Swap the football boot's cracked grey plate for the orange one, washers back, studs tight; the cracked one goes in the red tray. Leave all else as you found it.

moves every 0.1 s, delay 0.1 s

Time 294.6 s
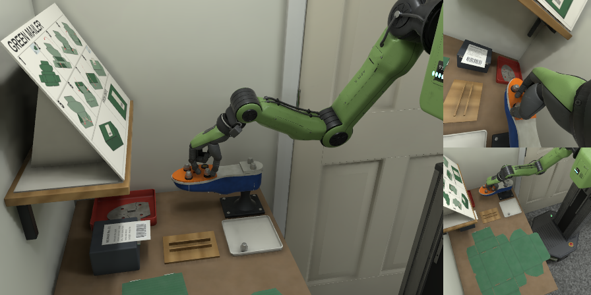C528 R485637474500600497404501529013t514527624i515565625m506543574r490540566e573614496

R499500528505504498500t499500500
R482503525505504497500
R475501505500501499500i500496499
R482499481496497501500i499502500
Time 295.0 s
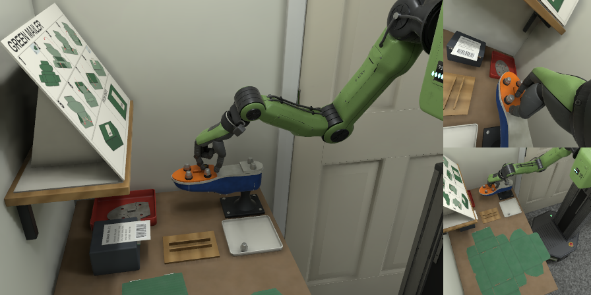C528 R485637482501600503405500532010t515528624i516564625m506543574r490540566e572613501

R501500471495496502500
R520500477496497502500t511504501
R525501497499500501500t509505500
R516500519503503499500t502502500
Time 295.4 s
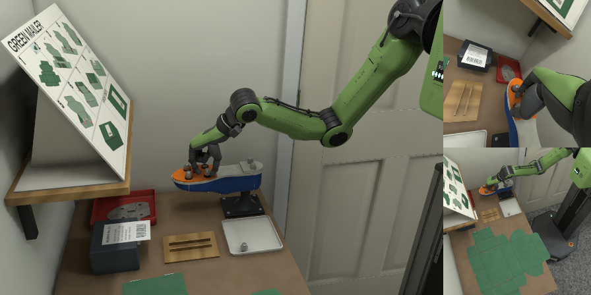C528 R485637474500600498404501528012t514527624i515565625m506543574r490540566e573614496

R498500528505504498500t499500500
R482503525505504497500
R476501505500501500500i500497500
R483499480496497502500
